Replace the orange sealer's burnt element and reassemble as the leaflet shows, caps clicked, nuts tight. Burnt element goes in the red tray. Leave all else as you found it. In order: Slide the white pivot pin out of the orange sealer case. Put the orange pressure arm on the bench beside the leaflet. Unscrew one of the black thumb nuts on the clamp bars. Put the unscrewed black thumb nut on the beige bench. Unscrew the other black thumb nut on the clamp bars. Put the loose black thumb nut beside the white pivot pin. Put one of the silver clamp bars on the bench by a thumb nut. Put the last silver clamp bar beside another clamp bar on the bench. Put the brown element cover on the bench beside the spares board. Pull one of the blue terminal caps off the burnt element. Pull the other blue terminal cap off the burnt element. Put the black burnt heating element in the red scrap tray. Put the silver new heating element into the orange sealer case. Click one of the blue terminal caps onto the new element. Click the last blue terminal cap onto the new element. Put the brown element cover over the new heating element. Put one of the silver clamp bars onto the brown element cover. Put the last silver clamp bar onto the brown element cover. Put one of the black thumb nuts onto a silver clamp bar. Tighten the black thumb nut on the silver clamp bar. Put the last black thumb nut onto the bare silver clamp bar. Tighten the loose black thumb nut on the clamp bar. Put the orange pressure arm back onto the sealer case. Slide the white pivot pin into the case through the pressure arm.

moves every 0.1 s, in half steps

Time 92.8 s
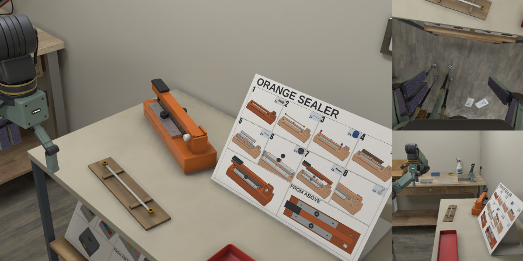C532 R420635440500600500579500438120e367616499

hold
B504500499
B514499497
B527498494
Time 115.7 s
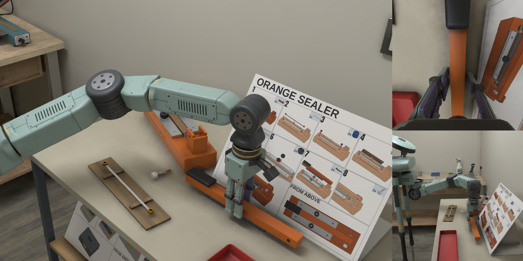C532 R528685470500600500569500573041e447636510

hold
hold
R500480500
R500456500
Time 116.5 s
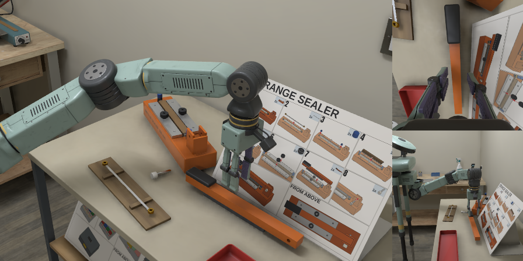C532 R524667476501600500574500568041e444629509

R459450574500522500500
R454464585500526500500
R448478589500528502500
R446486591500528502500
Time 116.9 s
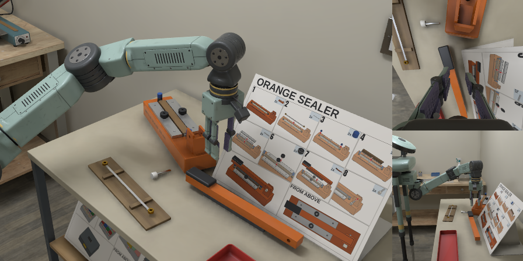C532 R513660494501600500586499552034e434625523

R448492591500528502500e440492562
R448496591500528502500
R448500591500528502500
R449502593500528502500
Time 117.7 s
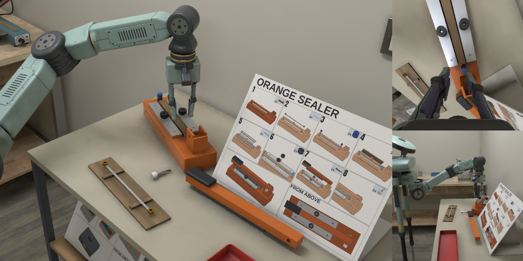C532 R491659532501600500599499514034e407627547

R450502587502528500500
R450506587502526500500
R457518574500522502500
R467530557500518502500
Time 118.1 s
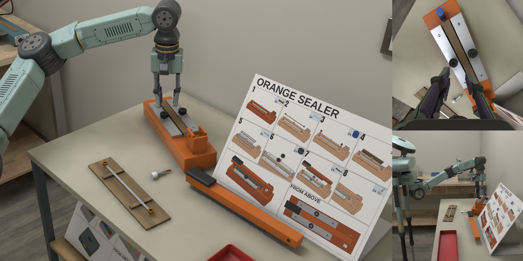C532 R480662552501600500600499492034e395631554

R483532534
R493526515500504500500
R498516504
hold
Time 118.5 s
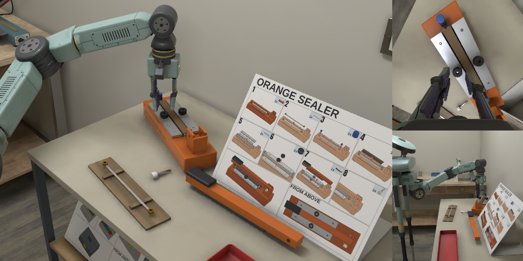C532 R478667555501600499599499489034e392634556

hold
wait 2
R500514500
R500528500
R500530500
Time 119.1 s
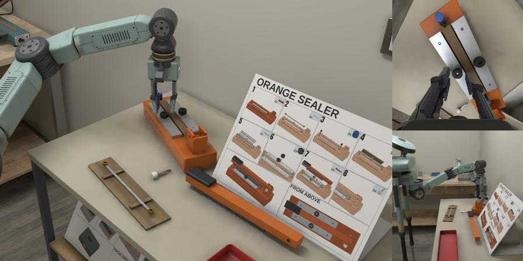C532 R478670555501600500599499489034e392636557

R500522500
R500514500
hold
R500502500
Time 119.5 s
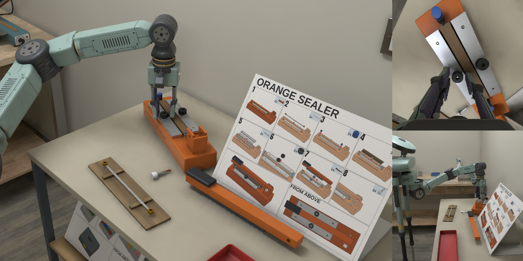C532 R478673555501600500599499489034e391637557

R500500500502500502482
hold
R500500500500500500500
hold
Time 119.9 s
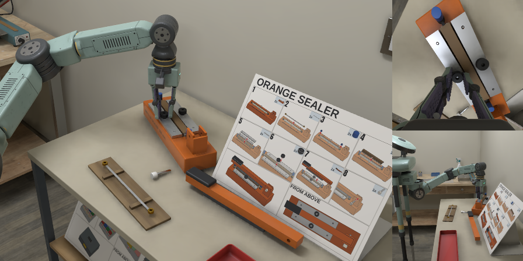C532 R478673555500600500599500489023e391637557

hold
hold
R498500500500500500492
hold
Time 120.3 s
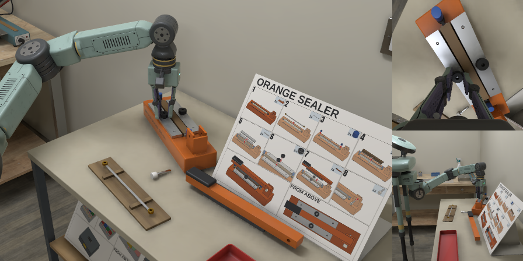C532 R478673555500600500599500489022e391637557

hold
R498500500500500500504
hold
hold
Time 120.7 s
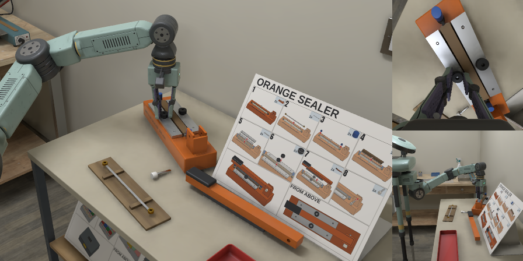C532 R478673555500600500599500489022e391637557

R498500500500456500500
R498500500500412500500
R498500500500396500500
R498500500500396500500
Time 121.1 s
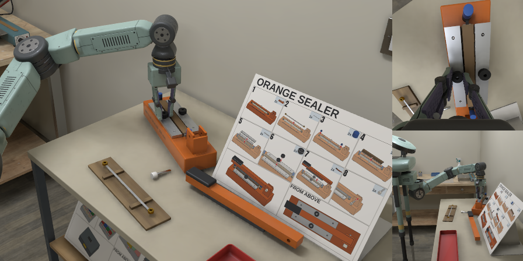C532 R478673555500600500592500539022e390634556

R498500498500394500500
R498500498500396500500
R498500498500396500500
R498500498500396500500e498494498
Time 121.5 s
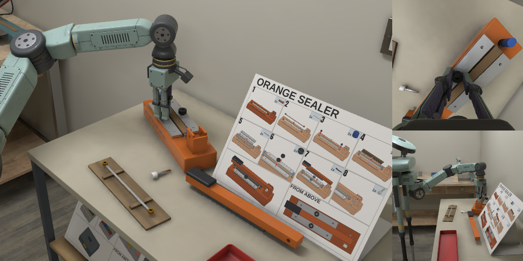C532 R478673555500600500545500589022e389629554

R498500498500394500500
R498500498498394500500e498498500
R498500498498394500500e500504502
R500500498500396500500e500500500
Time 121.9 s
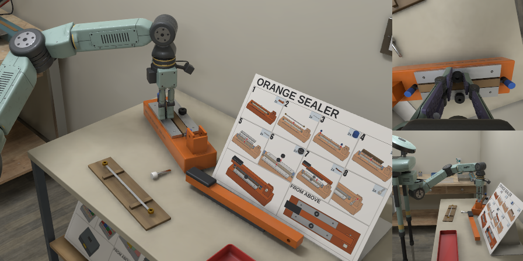C532 R478673556500600500460500592022e389629554

R500500496500394500500e500506502
R500500498498398500500
R500500498498396500500e500500500
R500500498500396500500e500504502
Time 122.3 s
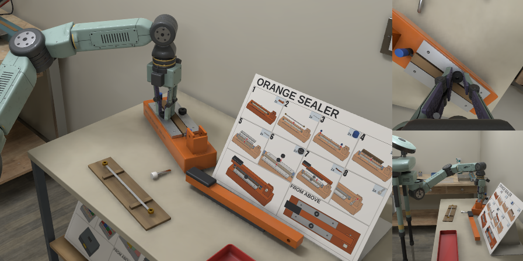C532 R478673556500600500406500535022e389629554

R500500498500396500500e498500500
R500500498500394500500e500504502
R500500498500396500500
R502500498500396500500e500498498
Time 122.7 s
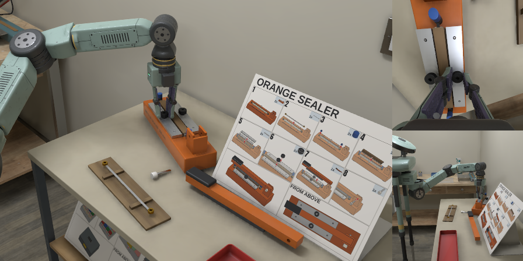C532 R478673555500600500409500458022e389629554

R502500498500396500500e500506502
R502500498500402498500
R500500498500424498500
R500500500500448500510
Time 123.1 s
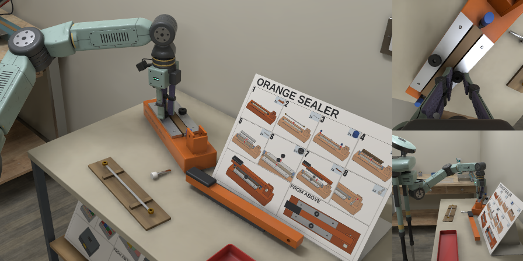C532 R478673555500600500459500409022e389627554

R500500500500476500506
hold
R500500500
R500500500500508500500
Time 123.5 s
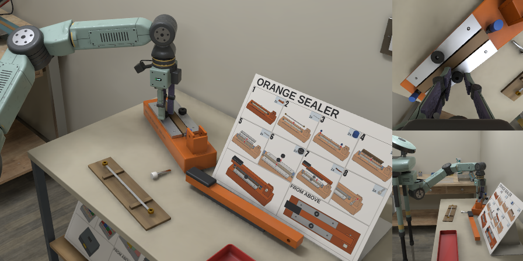C532 R478673555500600500469500405028e389626553

R500500500500546500500
R500500500500586500500
R502500500500604500500
R500500500500606500500
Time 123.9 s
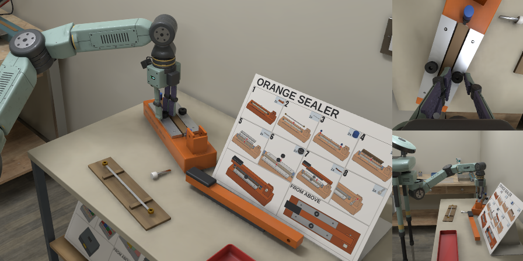C532 R478673555500600500431500427028e389630555

R500500500500606500500e507530511
R500500500500606500500
R500500500502608500500
R500500500502608500500
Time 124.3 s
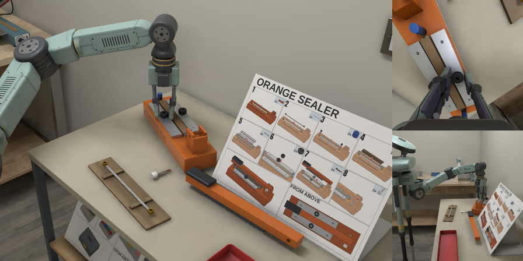C532 R478673555500600500400500499028e391636557

R500500500500608500500
R500500500500606500500
R500500500500610500500e502502500
R500500500500608500500
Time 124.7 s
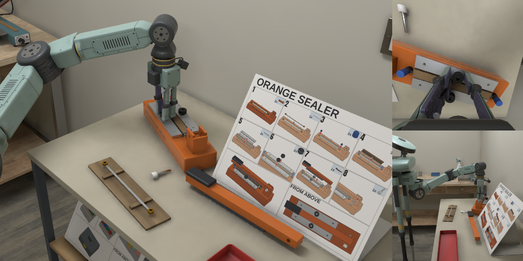C532 R478673555500600500440500580028e392639558

R500500500502606500500
R500502500502606500500e500496500
R500500500500608500500e496486496
R500498500500608500500
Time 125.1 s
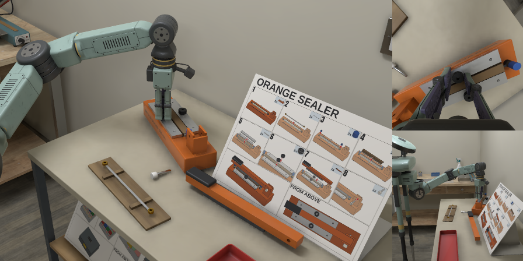C532 R478673555500600500516500599028e391638558

R500500500500608500500
R500502500500606500500e498494498
R500500500500608500500
R500498500500608500500
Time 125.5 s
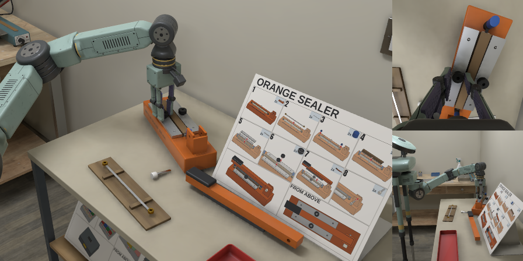C532 R478673555500600500584500554028e392639558

R500502500500606500500e500496500
R500502502502608500500
R500498500502606500500
R500500500500606500500e500496498
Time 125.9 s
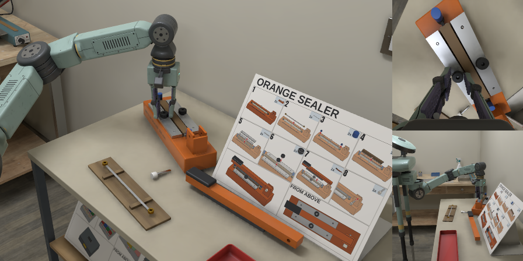C532 R478673555500600501597500477028e392640558

R500500500500610500500e496486496
R500498500500608500500
R500500500500606500500
R500502500500602500500
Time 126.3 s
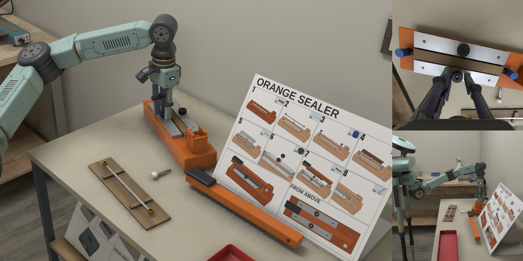C532 R478673555500600500550500413028e392640558

R500500500500582500500
R500500500500552500500
R500500500502526500500
hold
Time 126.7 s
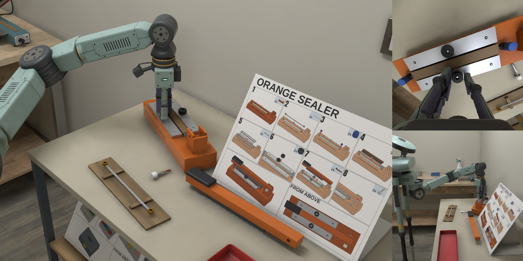C532 R478673555501600500509500400028e393642559

R500500500
R500500500500500500488
hold
R500500500
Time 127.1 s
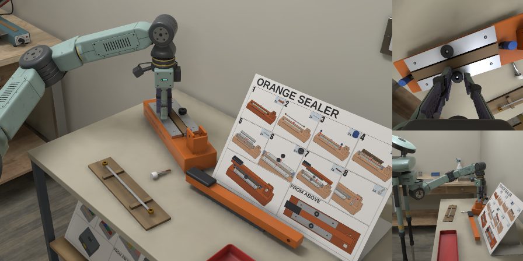C532 R478673555501600501507501400027e393642559

hold
hold
hold
R500500500498500500492
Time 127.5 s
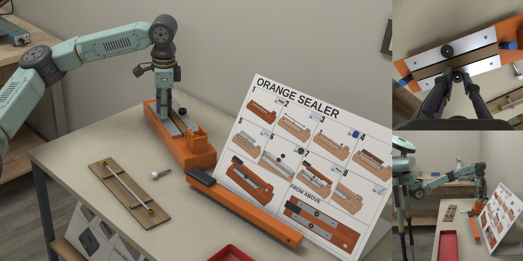C532 R478673555501600501507501400022e393642559

hold
hold
R500500500500454500500
R500500500500410500500
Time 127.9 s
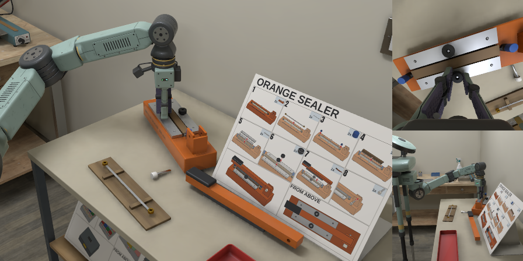C532 R478673555501600500521500402022e392642559

R500500500498394500500
R500500500498392500504
R500500500498392500500
R500500500500392500500
